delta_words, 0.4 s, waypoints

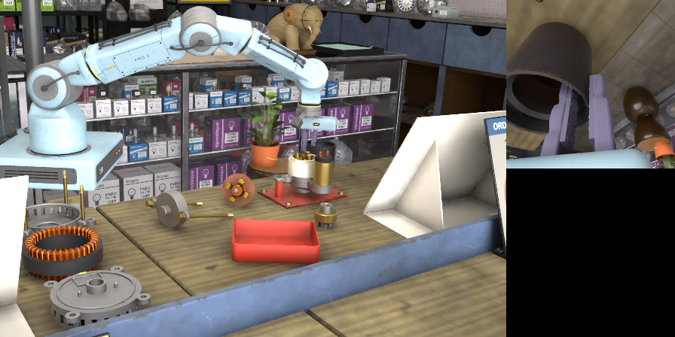R 163 442 1675, -1 100 0, -98 -1 22, 12. Base. Camera 527, 1 29 96, 100 -3 0

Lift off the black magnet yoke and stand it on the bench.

R down 7 tipright 1 close 11 B500500500
